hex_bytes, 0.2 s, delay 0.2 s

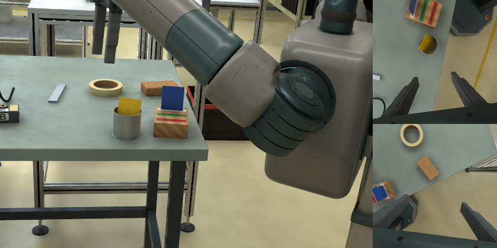R 59 373 1678, 0 100 0, 43 0 90, 128. L -170 406 1310, -7 99 -10, 45 -6 -89, 80. Camera 634, 3 40 91, 100 -8 0

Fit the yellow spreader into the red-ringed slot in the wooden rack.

8008008008008008000008CD7DB8737BC7DD61B609
